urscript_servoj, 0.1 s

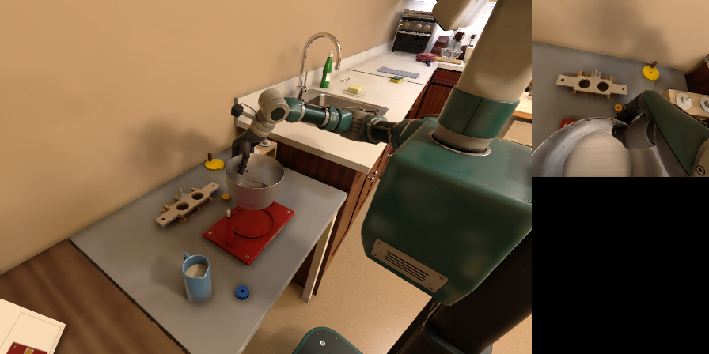R joints 67 36 -64 109 60 -87 83, 526 -13 177, -24 36 -90, 94 -16 -31, 0, tips 16 41 124, 22 53 126, 5 54 125, -12 50 122, -28 50 109. Torso joints 676. Base. Camera 49 450 627, 51 -63 -58, -75 -66 7
servoj([1.1697, 0.6363, -1.1126, 1.9025, 1.0553, -1.5211, 1.4409])
rq_move(255)
set_thumb([0.016, 0.041, 0.124])
set_index([0.022, 0.053, 0.126])
set_middle([0.005, 0.054, 0.125])
set_ring([-0.012, 0.050, 0.122])
set_little([-0.028, 0.050, 0.109])
set_torso([0.676])
set_base([0.000, 0.000, 0.0000])

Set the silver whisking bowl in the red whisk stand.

servoj([1.0922, 0.6353, -1.1581, 1.8765, 0.9777, -1.4341, 1.4375])
set_thumb([0.020, 0.074, 0.105])
set_index([0.019, 0.032, 0.115])
set_middle([0.005, 0.044, 0.120])
set_ring([-0.012, 0.044, 0.119])
set_torso([0.677])
set_base([0.000, 0.000, -0.0002])
